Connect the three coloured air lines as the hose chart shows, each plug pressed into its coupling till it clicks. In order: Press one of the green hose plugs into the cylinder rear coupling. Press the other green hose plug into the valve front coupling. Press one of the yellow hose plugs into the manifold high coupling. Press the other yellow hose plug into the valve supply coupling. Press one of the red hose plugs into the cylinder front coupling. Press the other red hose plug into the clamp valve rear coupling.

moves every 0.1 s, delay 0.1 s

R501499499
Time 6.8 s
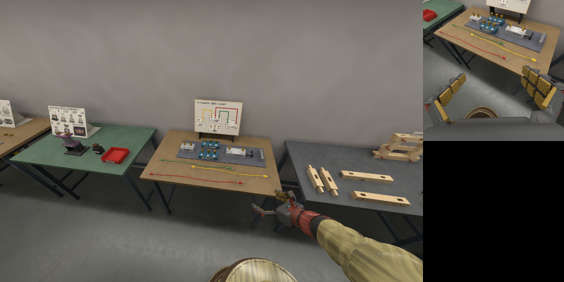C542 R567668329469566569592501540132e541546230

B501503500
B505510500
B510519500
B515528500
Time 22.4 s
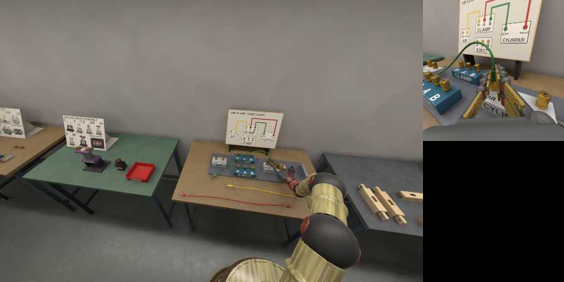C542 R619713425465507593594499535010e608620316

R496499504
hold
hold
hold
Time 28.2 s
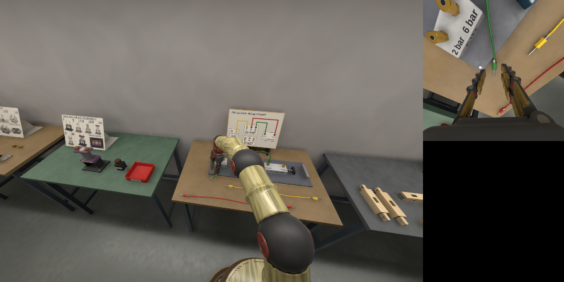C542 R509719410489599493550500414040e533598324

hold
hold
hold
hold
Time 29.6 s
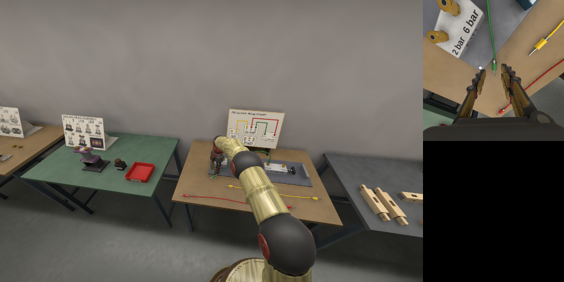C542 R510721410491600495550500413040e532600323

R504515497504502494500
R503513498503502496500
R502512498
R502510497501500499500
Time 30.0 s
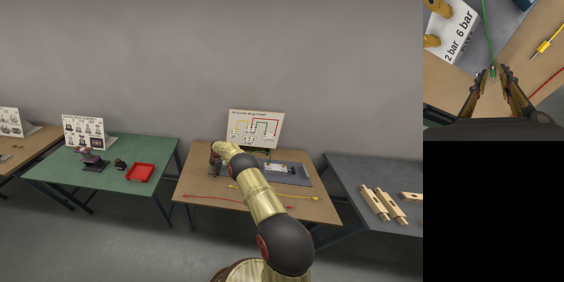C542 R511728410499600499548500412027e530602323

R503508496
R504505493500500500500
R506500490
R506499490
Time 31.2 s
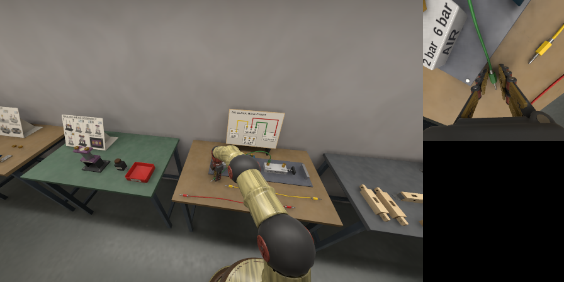C542 R513735405499600500548500412027e531603322

hold
hold
R501498499500500500473
R502498499
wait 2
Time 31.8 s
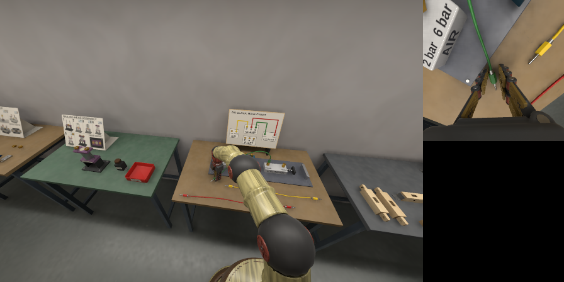C542 R514735406499600500548500412026e531603322

hold
hold
hold
hold
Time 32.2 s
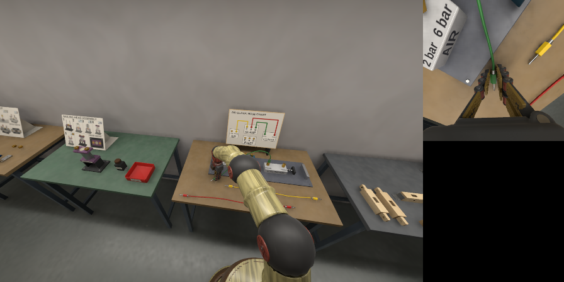C542 R514735406499600500548500412016e531603322

hold
hold
R503484500500500499500
R505469502500500497500
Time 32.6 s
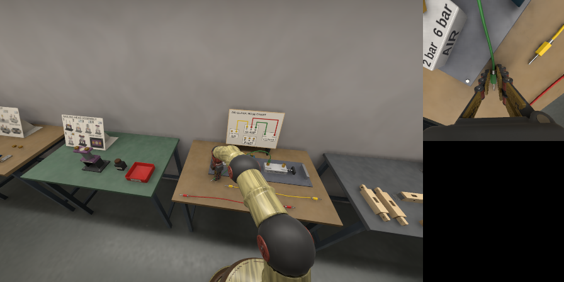C542 R514733405500600499548500412015e531602321

R507456503500500491500e494489496
R509452502499500485500
R511451504500500482500
R513451507501500481500
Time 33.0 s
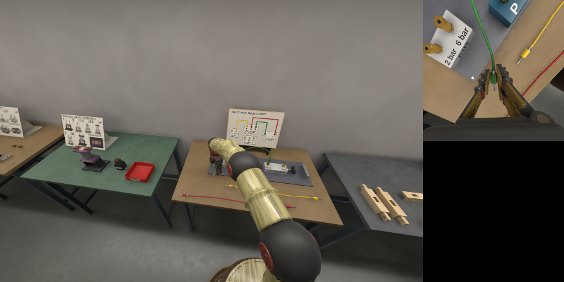C542 R517712408518598500547491412015e528593318

R518455509501501481500
R522458512502501481500
R527463514504500481500
R531467516505500481500
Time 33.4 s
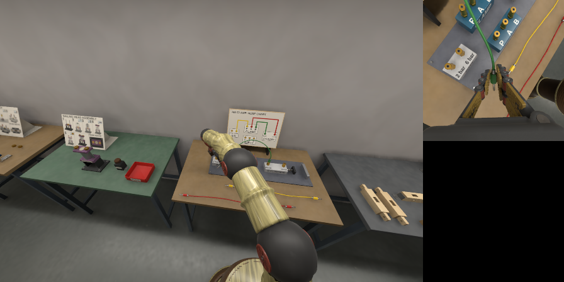C542 R527695413544590503543482412015e524590318

R534472519506500481500
R536478520507500482500
R537485521508500482500
R538489522509499482500
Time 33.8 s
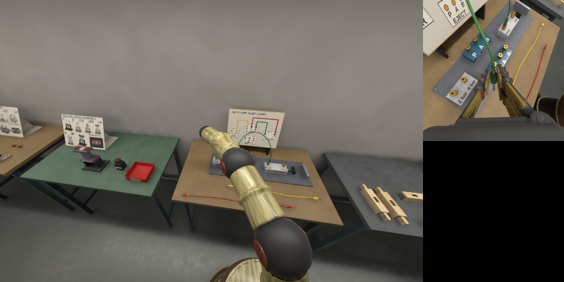C542 R539686420563577509538479410015e524592320

R539493521510499483500
R539496521510498484500
R538498521511497484500
R537500521511497484500
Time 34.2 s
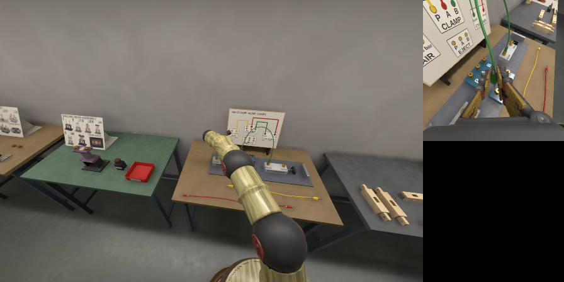C542 R558684431581555520535483408015e526600324

R536502521512497485500
R536505520512496486500
R535509519512495486500
R533513518513494486500
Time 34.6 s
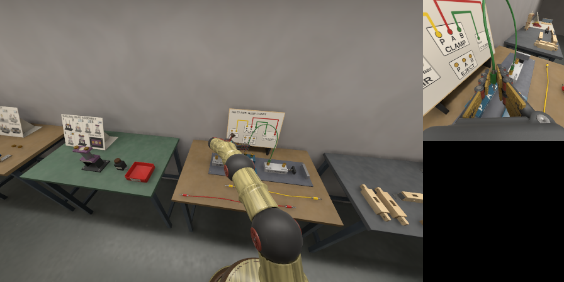C542 R571685439589535530536490407015e528608327

R530518516513494487500
R528520514512494489500
R523520511508495492500
R517519507504497496500
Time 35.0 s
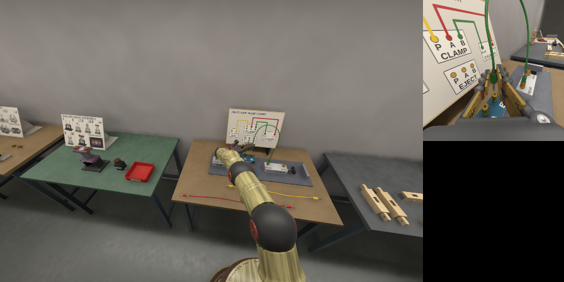C542 R583693447590513541541499409015e533622331

R511513503502498499500
R506508500
R504503499
R503501499
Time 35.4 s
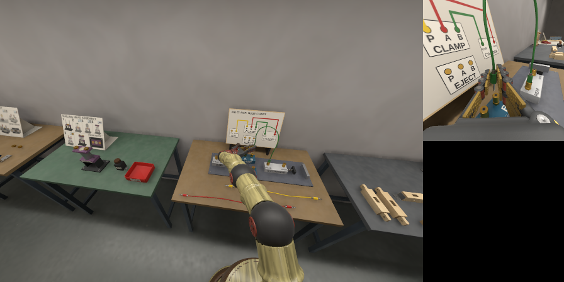C542 R587699448590510543544500410015e536630333

hold
Re500518499
R501498499
hold
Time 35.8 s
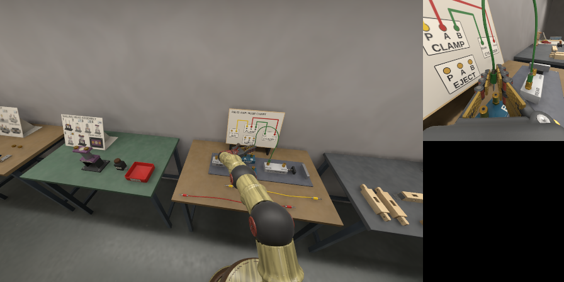C542 R587699449590510543543500410015e536631332

Re500513502
hold
hold
R503502498500500499500
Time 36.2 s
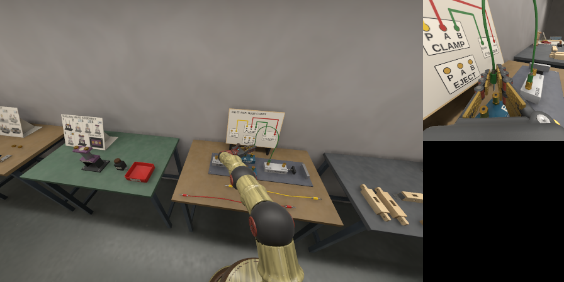C542 R587699449590510543543500410015e536632332

R504507497
R503508497499500499500
R502506498499500499500
R502506498
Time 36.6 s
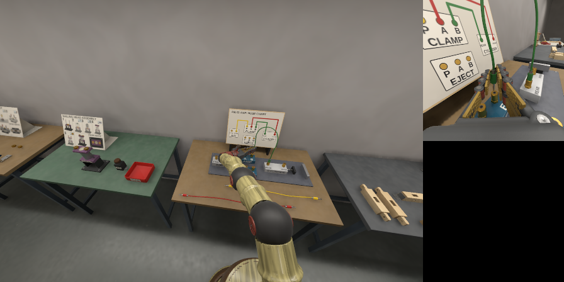C542 R588703448590509543543498410015e536635332

R502507498
R501507498
R501509498
R501509499
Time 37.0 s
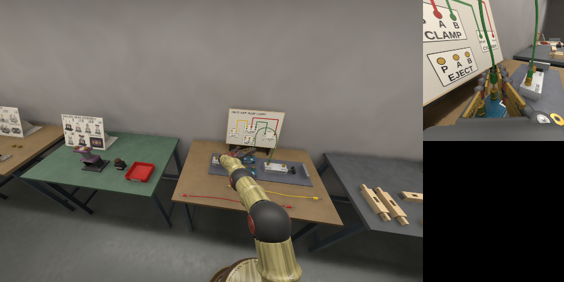C542 R588706448590509543543498410015e536638333

R501508499
R502511499
R502512499
R501513498499500502500
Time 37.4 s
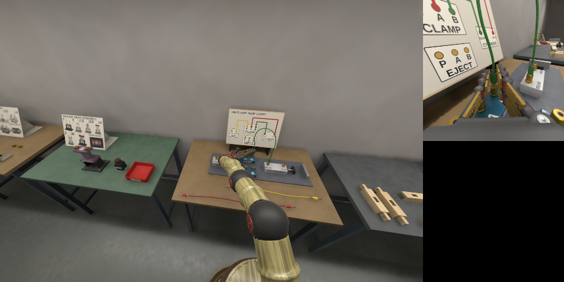C542 R589709449590508543543498410015e536641335

R501517498
R501518498498499503500
R501515499
R501506498
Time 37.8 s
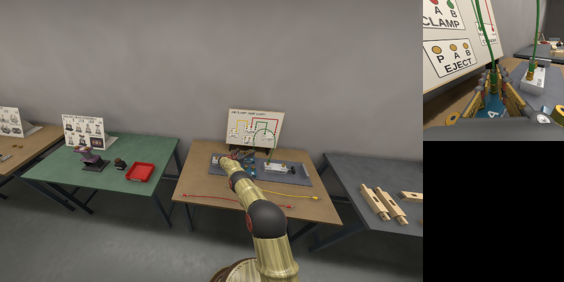C542 R589712450590509542543498410014e536644336

R501502498500499501500
R501500498
R501499498
R501498498
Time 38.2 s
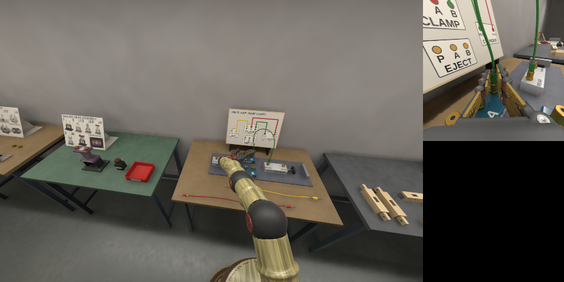C542 R589711449590509543543498410014e536643335

hold
hold
hold
hold
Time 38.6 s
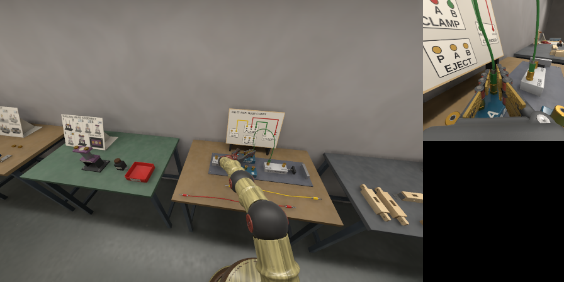C542 R588711448590509543543498410014e536642334

R501497498500500500510
hold
hold
hold
hold
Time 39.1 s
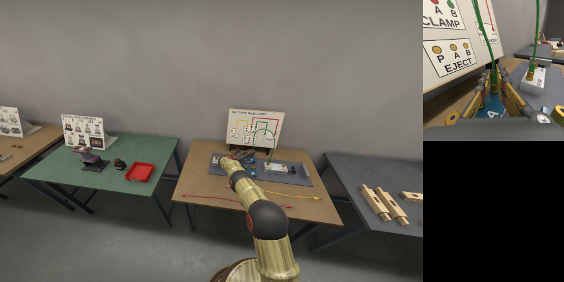C542 R588711448590509543543497410015e536642333

hold
R501499499
hold
R494497495
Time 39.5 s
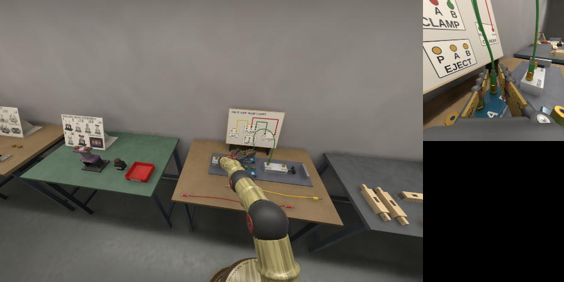C542 R588711448590509543543498410024e536642334

R482494489e490501497
R471487482499502503515
R464479478496506508500
R467471476491510514500
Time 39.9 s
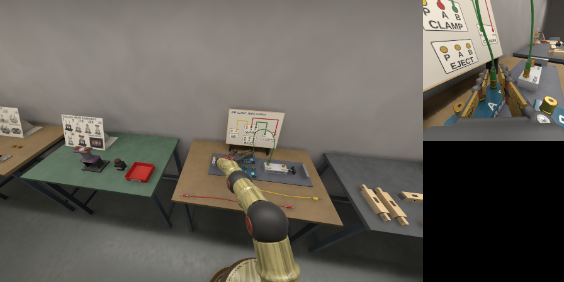C542 R581710444590511542543498410024e532638331

R474465476488513521500
R479462474487515526500
R479465469487515529500
R478477463489514530500e507458492
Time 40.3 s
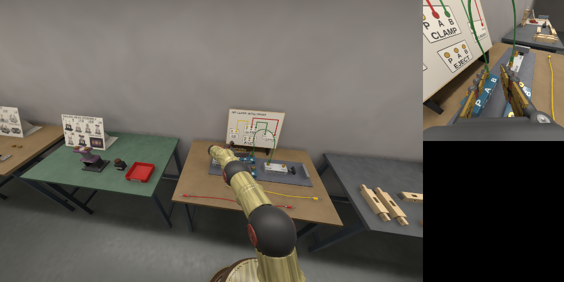C542 R567695432586546520526493404039e528609327

R478493456491513530500e511467488
R478506452492513531500
R479512451494513532500
R479518453497513532500
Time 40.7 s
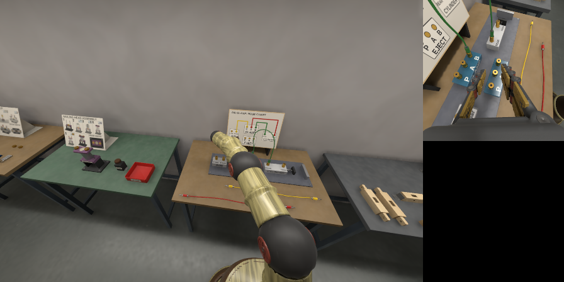C542 R556695414559581500512491401039e534593318

R480525455499512532500
R481531459501512531500
R481535464503513530500
R484532471504513526500
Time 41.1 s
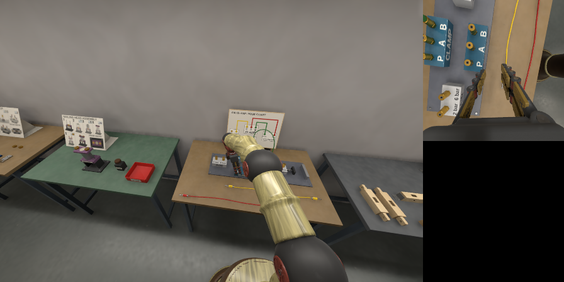C542 R547708396517598495498495400039e543585309

R488526478505511520500
R492518485504507514500
R496510490502504509500
R498504495501502505500
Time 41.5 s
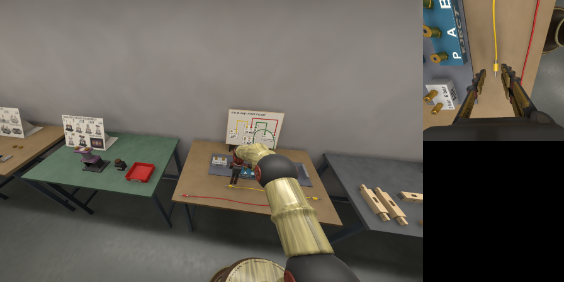C542 R541718389493600500486499401039e547584305

R500502497501501502500
R501500498501501501500
R501499498
hold
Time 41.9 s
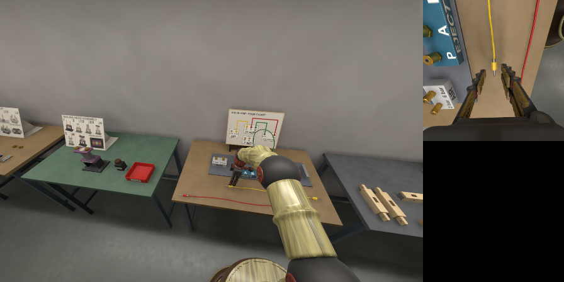C542 R541720387488599502483500401039e548584304

hold
hold
R502506498500500501492
R503514497500501501500
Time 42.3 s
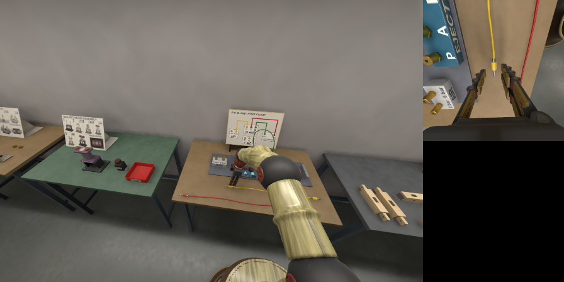C542 R541720388488599502483500401039e548584304

R504519497500501500500
R503518498
R502515498
R502513497500501500491
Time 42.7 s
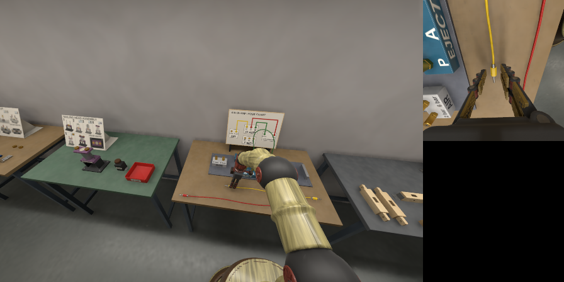C542 R542729387488599502483500402031e549589307

R501509498
R501508499
R501506499
R501505499501500500472
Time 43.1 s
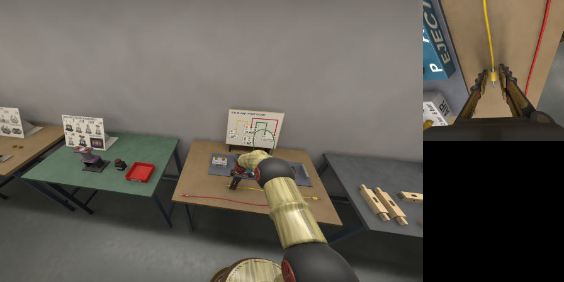C542 R542734387488599502482500402028e549591309

R501503499
R500502499
Re499509503
hold
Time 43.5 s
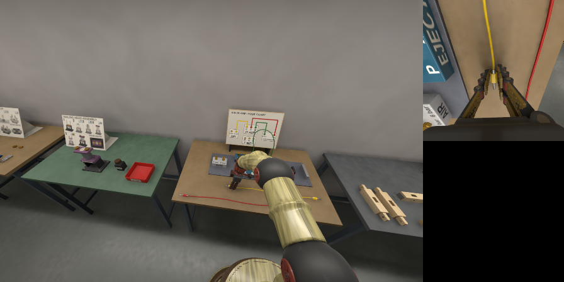C542 R542735387488599503482500402017e549593310

hold
R500486501499498499500
R500473502498497497500
R501465502497494493500
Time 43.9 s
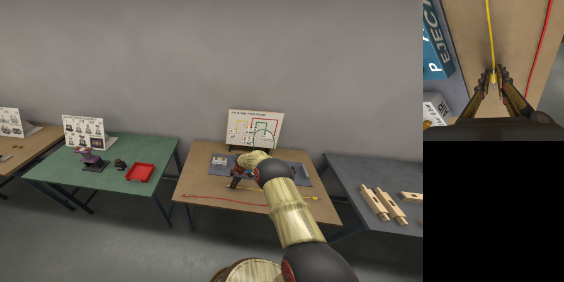C542 R542730387490599501484499401016e548590308

R501467501496490489500
R500469501495489486500
R500470503495489485500
R501470504497489485500
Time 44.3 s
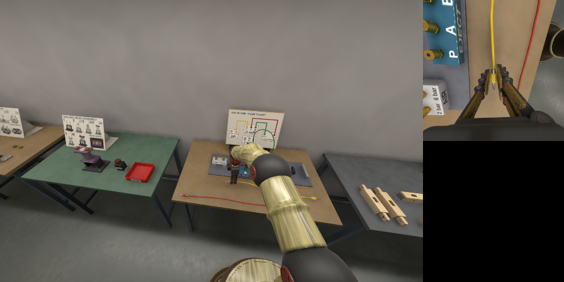C542 R542718388506600495497495400016e544586308

R501470504498490485500
R500471505498490485500
R499471507499490485500
R498472508500490484500
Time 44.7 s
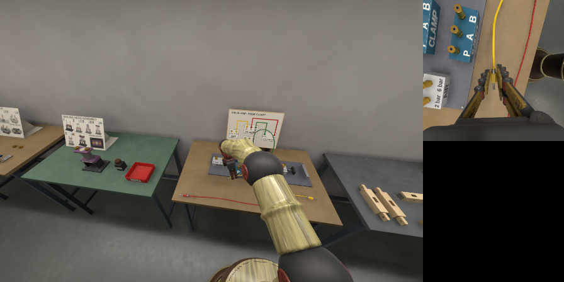C542 R542705391531595495512490401016e536582307

R497473509501490484500
R497474511502490484500
R496475513504490484500
R495477516505490485500
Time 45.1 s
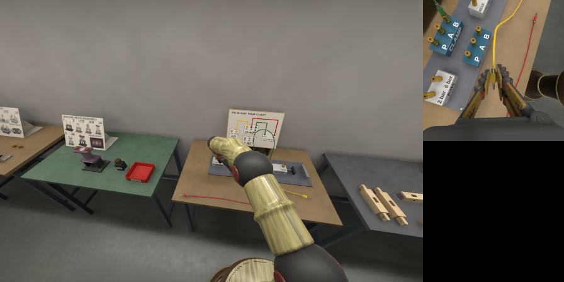C542 R540695395550587502523488403016e530582306

R494480517505490485500
R493483519505490486500
R491486521507490486500
R491489521508490486500
